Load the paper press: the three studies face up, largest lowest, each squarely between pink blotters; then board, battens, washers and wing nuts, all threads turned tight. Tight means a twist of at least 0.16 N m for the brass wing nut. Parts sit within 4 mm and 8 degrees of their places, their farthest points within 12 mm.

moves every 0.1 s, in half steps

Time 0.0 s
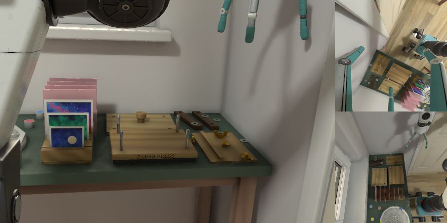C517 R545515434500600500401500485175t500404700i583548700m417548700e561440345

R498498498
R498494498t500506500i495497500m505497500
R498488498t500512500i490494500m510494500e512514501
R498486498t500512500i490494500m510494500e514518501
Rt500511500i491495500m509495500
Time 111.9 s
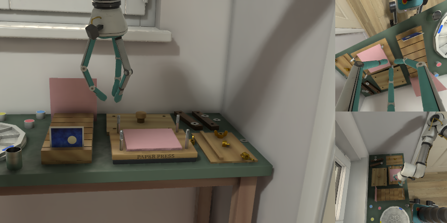C517 R469558459504599514432492573023t500482700i515509699m484509700e545463410

R374520435477600514500
R398530444481582511500
R429540459487560509500
R460540475494534506500
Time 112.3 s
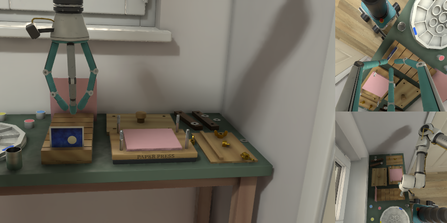C517 R451563449501600501477499597023t500482700i515509699m484509700e535474421

R483532489
R494518496e500502498
hold
hold
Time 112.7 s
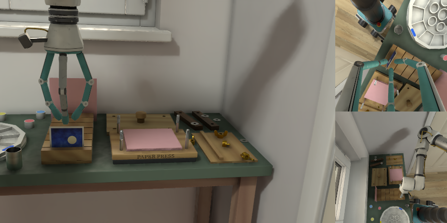C517 R448567447500600500483500599023t500482700i515509699m484509700e534477421

hold
hold
R498502500
R498506502
R496516504
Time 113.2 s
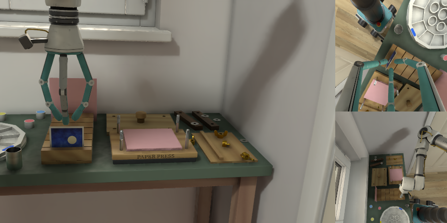C517 R449568447500600500483500599023t500482700i515509699m484509700e534477421

R496522504
R496524502
R498524498
R500518496
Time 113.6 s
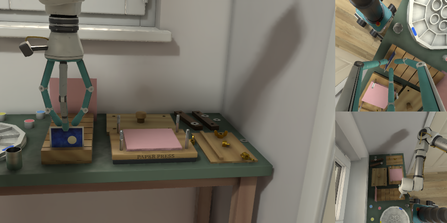C517 R448571448500600500483500599023t500482700i515509699m484509700e532479421

R500512494
R498506496
hold
hold
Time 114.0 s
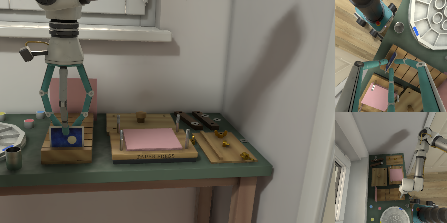C517 R448574448500600500483500599023t500482700i515509699m484509700e532480420

Rt500503500i498499500m503498500
Rt500505500i496498500m505497500
Rt500505500
Rt500505500i496498500m505497500
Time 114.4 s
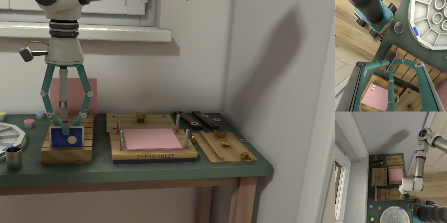C517 R448574448500600500483500599014t500487699i512507699m489507700e532480420

Rt500505500i496498500m505497500
Rt500505500i496498500m505497500
Rt500505500i496498500m505497500
Rt500505500i496497500m505497500
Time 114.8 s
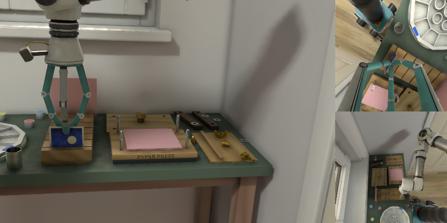C517 R448574448500600500483500599003t500492700i507505699m494504700e532480420

Rt500501500i496497500m501499500
Rt500500499i496497500
Rt500505498i496498498m505496497
Rt500508497i495497497m509495496
Ri495497497
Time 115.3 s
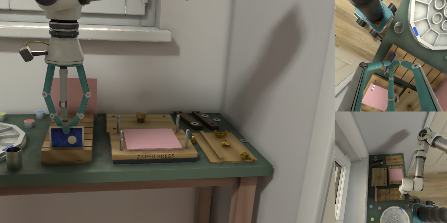C517 R448574448500600500483500599001t500493699i505504700m495503700e532480420

Rt500506498i494496497
Ri495496498
hold
hold
Rt500503499i497498499m504497499
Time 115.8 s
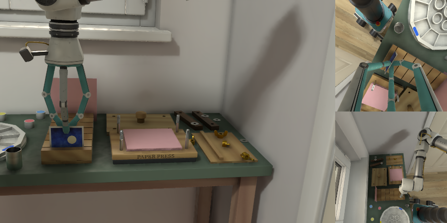C517 R448574448500600500483500599000t500494699i505504699m496504700e532480420

Rt500501500i499500500m499500500
Rt500499500i501500500
Rt500498500i502501500m499501500
Rt500498500m498501500
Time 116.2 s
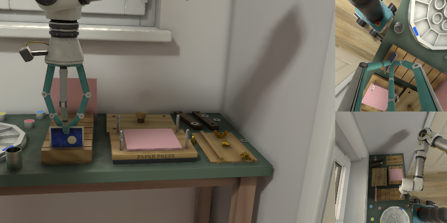C517 R448574448500600500483500599003t500492700i506505700m494504700e532480420

Rt500497500i503501500m497501500
Rt500493500i507503500m492504500
hold
hold
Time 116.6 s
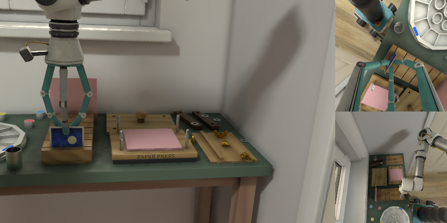C517 R448574448500600500483500599013t500487700i511507700m489507700e532480420

hold
Rt500499500
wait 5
R498490498t500498500i502501500m498500500
R500480498
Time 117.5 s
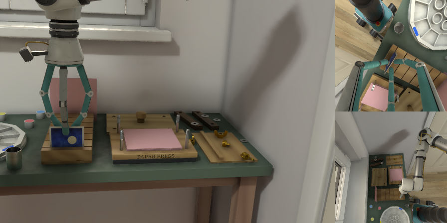C517 R448574448500600500483500599021t500483700i514508700m486509700e532480420

R502468500t500493500i507504500m493503500
R506460500t500488500i511506500m489506500
R510464501t500484500i514508500m486508500
R514476501498500500500t500483500i515509500m485509500
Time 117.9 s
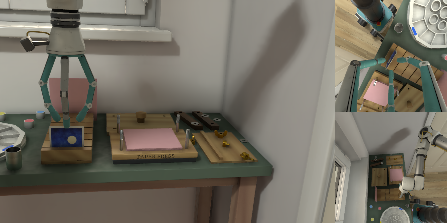C517 R449568448500600500483500599046t500470700i525514700m475514700e534477420

R516488503t500483500i515509500m485509500
R518494503t500483500i516509500m485509500
R518496503t500483500i516509500m484509500
R518498503t500483500i516509500m484509500
